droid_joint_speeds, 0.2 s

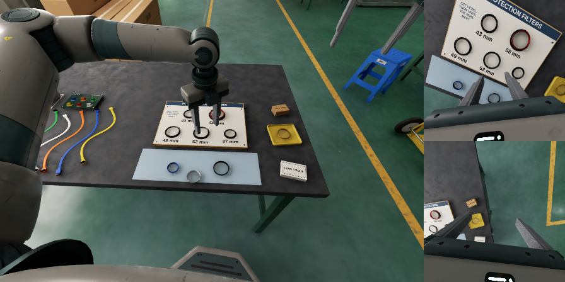R joints 114 30 -104 52 -73 101 -148, 749 -341 1096, 0 0 -100, -20 -98 0, 128. L joints 97 29 -96 111 94 -85 -58, 548 91 891, 1 0 -100, 64 -77 1, 61. Torso joints 619. Camera 131 11 1338, 62 9 -78, 15 -99 0

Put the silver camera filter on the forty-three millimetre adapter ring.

[0.00, 0.00, 0.00, 0.00, 0.00, 0.00, 0.00, 0.00, 0.06, 0.09, -0.08, 0.52, -0.02, 0.08, 2.13, 0.53, -0.001]
